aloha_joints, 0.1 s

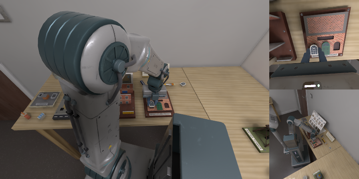R joints 101 4 -9 128 1 49 -36, -55 -330 56, 1 1 -100, -96 -28 -1, 27. Torso joints 357. Base. Head -76 46. Camera -57 72 569, 17 -67 -72, -97 -24 0
[1.754, 0.071, -0.159, 2.226, 0.018, 0.856, -0.635, 0.24, 0.357, 0.000, 0.000, 0.000, -1.327, 0.804]

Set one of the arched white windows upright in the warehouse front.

[1.756, 0.075, -0.161, 2.229, 0.020, 0.847, -0.635, 0.15, 0.357, 0.000, 0.000, 0.000, -1.326, 0.804]
